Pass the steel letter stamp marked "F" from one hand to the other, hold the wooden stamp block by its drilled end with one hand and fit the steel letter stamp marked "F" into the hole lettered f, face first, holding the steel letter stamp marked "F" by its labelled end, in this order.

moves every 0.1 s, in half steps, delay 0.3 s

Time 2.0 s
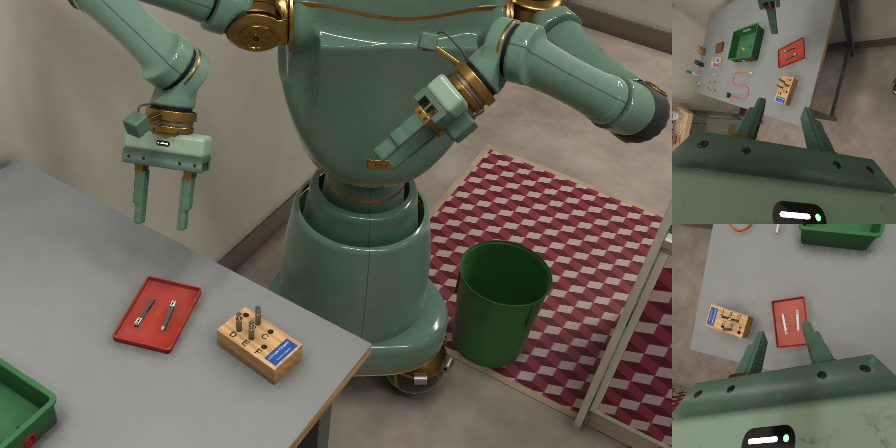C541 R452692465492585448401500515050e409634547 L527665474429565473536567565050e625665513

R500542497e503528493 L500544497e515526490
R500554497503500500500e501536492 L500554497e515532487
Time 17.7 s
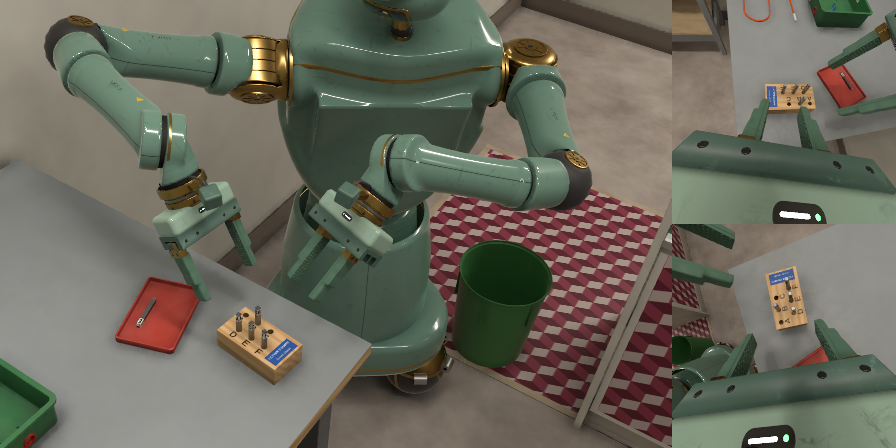C541 R476707456541585468439500421082e410663530 L503702449443568454437501578040e598688498

hold
hold
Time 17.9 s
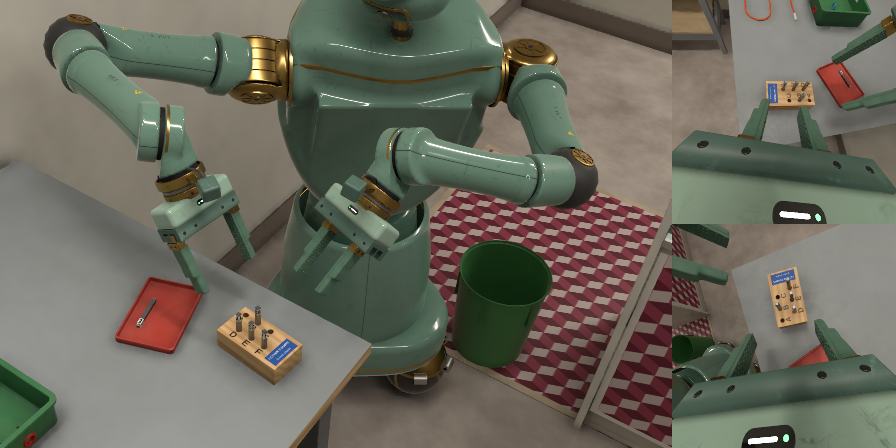C541 R476706456541585468439500421082e410663531 L504702450444568454437500578040e600687498

L501498502
hold
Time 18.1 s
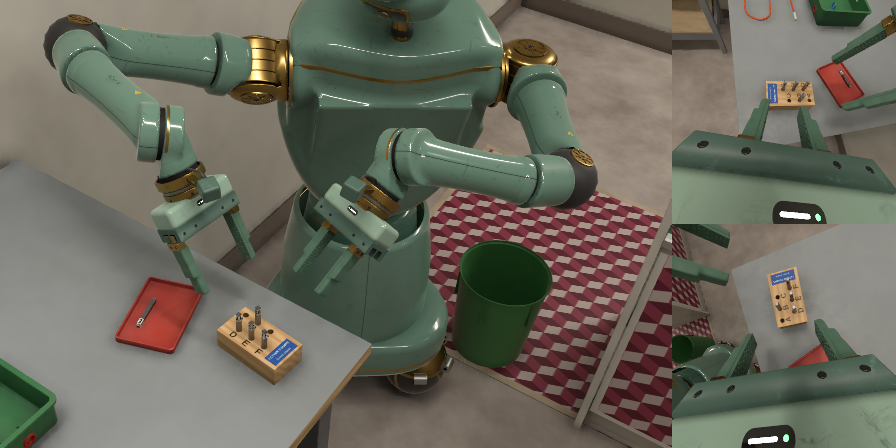C541 R476706456541585468439500421082e410663531 L504702450444569454437500578040e600687498

hold
hold
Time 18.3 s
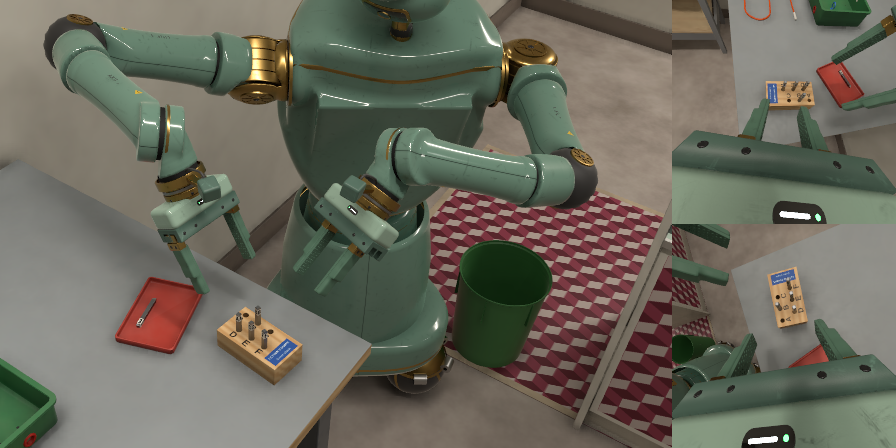C541 R476706456541585468439500421082e410663531 L504702450444569454437500578040e600687498

hold
hold
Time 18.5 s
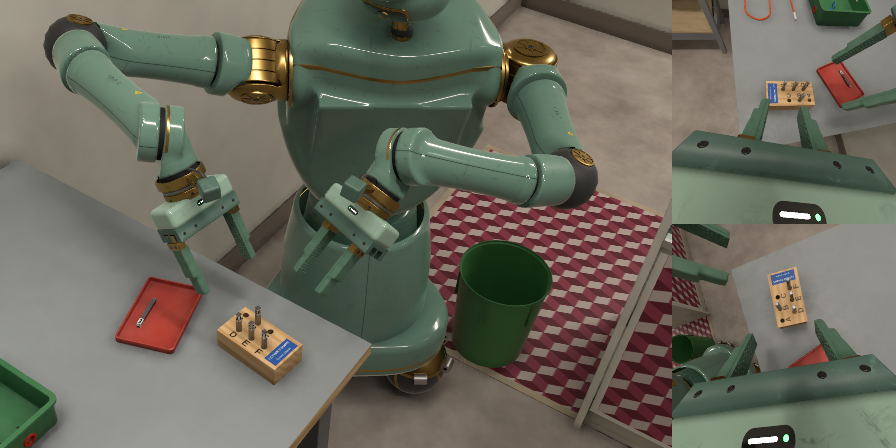C541 R476706456541585468439500421082e410663531 L504702450444569454437500578040e600687498

hold
hold
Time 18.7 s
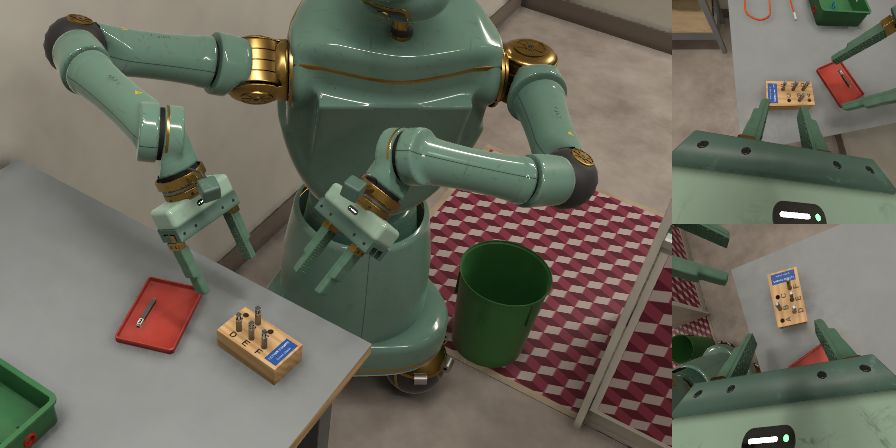C541 R476706456541585468439500421082e410663531 L504702450444569454437500578040e600687498

done
